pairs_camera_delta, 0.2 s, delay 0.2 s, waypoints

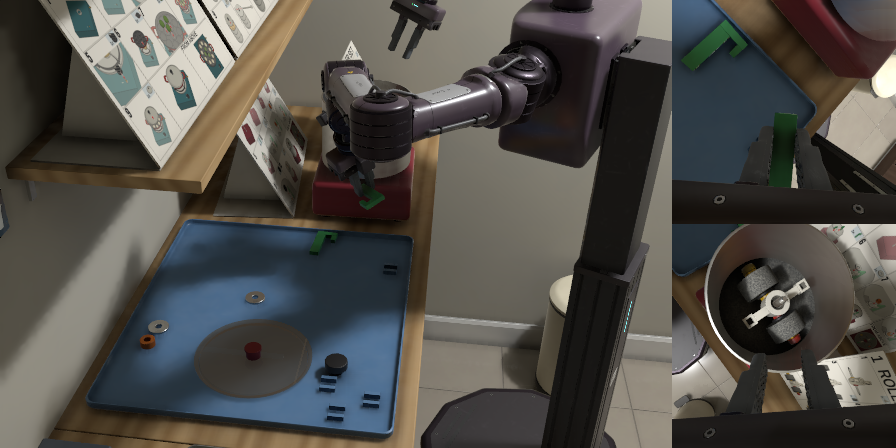R 146 -395 1857, -38 82 43, -77 -53 34, 30. L 59 -78 1711, 21 65 73, 82 -53 24, 19. Base. Camera 1008, 1 -85 -52

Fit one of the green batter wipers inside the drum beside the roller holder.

R: position x=+38 y=-34 z=+2 rotation rx=+10.4 ry=-26.5 rz=-9.0 | L: position x=+71 y=-89 z=+9 rotation rx=-7.0 ry=-9.6 rz=-20.7 grip=-19 | base forward=+0 left=+0 turn_left=+0.0
